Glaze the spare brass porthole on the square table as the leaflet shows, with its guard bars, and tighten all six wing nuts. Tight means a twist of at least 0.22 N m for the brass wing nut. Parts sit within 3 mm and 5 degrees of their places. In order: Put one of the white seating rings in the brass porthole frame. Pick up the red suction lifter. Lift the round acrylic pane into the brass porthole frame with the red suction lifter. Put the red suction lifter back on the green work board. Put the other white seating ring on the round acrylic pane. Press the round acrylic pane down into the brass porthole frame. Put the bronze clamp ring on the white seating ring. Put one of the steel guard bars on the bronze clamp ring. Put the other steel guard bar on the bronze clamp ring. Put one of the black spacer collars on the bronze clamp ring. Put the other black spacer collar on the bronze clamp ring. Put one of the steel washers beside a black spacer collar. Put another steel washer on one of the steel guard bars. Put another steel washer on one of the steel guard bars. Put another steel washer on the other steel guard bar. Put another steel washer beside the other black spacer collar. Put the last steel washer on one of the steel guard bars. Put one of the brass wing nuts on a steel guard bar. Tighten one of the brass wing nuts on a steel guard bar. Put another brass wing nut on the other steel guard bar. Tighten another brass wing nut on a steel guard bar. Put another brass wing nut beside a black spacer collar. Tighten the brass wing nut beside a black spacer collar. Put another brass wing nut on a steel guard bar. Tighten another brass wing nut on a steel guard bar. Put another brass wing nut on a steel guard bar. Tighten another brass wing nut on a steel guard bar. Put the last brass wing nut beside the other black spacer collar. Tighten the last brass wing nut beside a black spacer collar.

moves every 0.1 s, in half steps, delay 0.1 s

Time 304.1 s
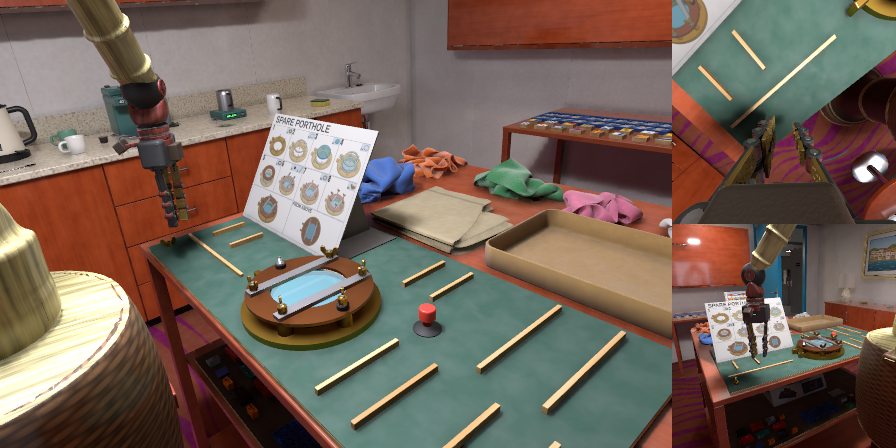C524 R400596489501600499507499400027e399448417

R438536569504446502500
R448534557504454502500
R466528536502466501500
R480520521502478501500
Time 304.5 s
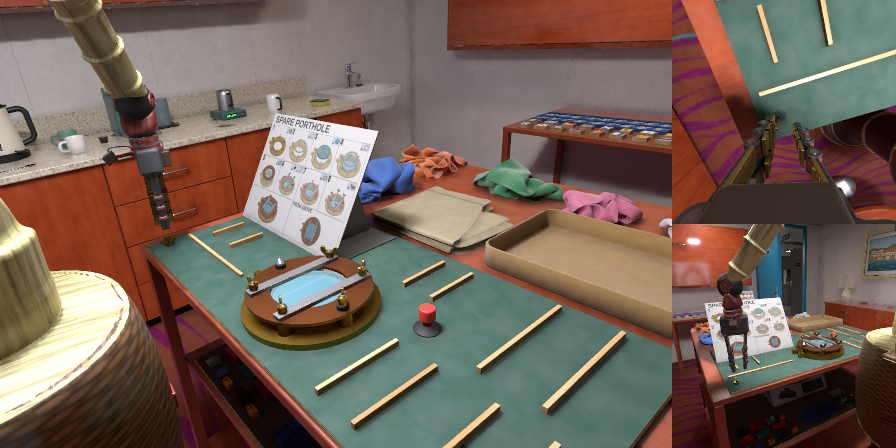C524 R387604504501600499545499411027e392460431

R491508509
hold
R501496498502500501500
hold
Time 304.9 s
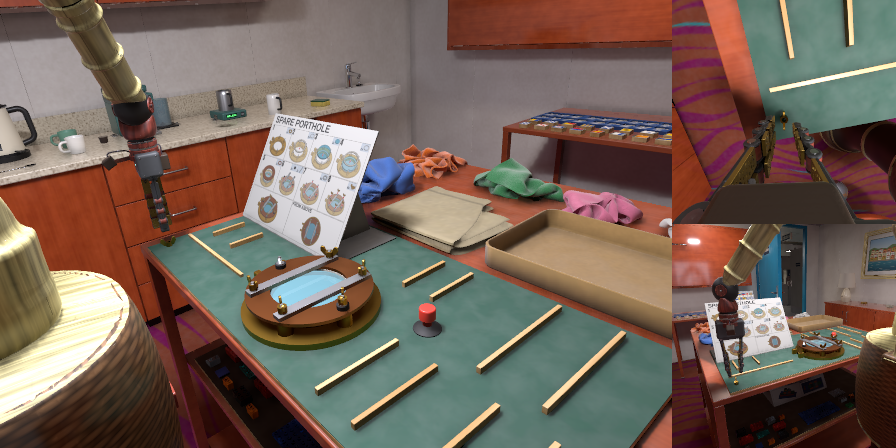C524 R386606506500600500549499413027e391461432

R499500497
R499512497
R501524498
R503538499502502501500
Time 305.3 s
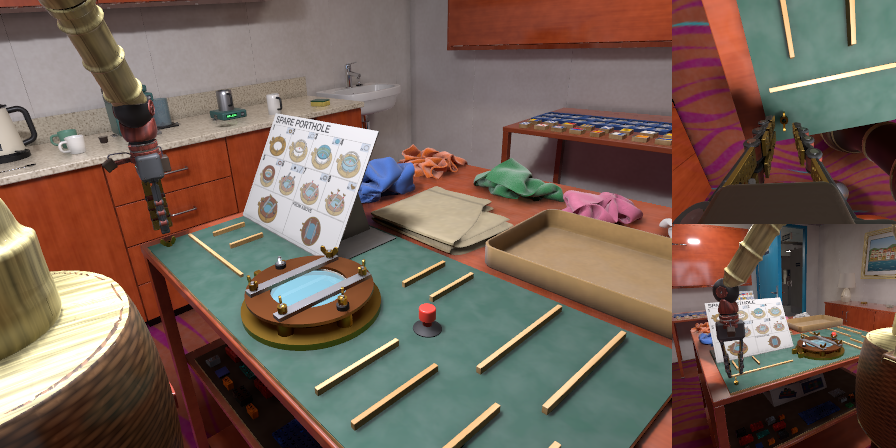C524 R386609506500600500549500413027e391463433

R502544496502502501472
R500536496
R501518498
R499506497
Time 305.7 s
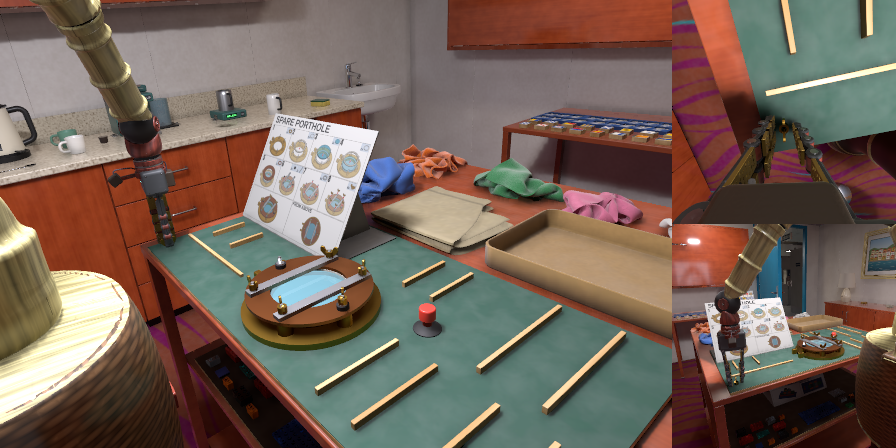C524 R386617506500600500548500413027e391468436

hold
hold
hold
hold
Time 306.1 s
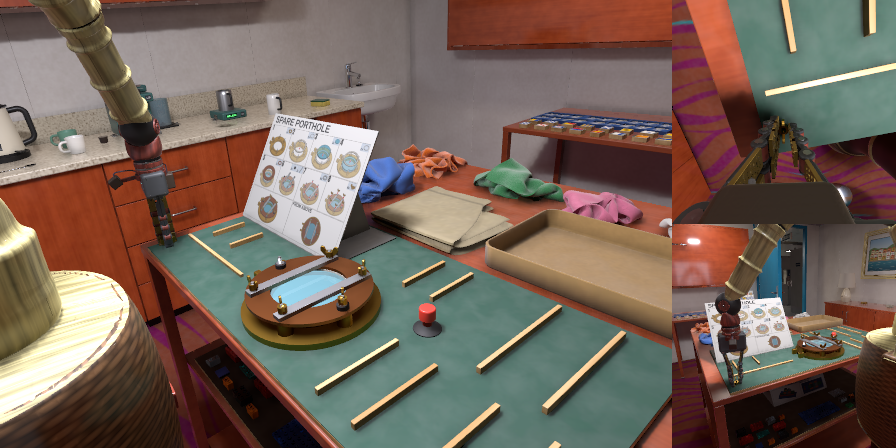C524 R386617506500600500548500413014e391468436

hold
R505486496
R509472491500498500500
R523454482500492500500
